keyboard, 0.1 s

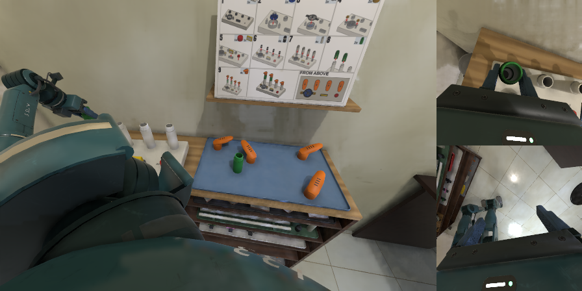R 427 272 -194, 0 100 0, 65 0 -76, 110. L -534 323 555, 3 82 56, 100 0 -6, 40. Base. Head 49 41. Camera 529, 0 66 75, 100 0 0

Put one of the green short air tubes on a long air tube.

L> z13
